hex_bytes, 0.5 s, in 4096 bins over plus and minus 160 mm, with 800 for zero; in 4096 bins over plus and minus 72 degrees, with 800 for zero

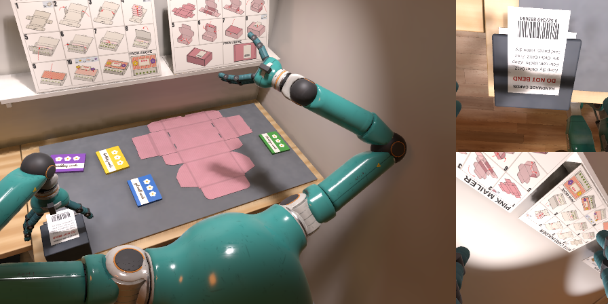R 95 510 940, -75 2 67, -47 69 -55, 126, tips 0 -75 146, 12 74 147, -12 74 147. L -368 880 559, 0 100 -1, 89 0 46, 126, tips 0 82 142, 12 -81 142, -12 -81 142. Base. Camera 1024, 9 69 72, 99 -13 0

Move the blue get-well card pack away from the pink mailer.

4A497885D7AA4686B9000800800800800800800800800800800800800800800800000800800800800800800800800800800800800
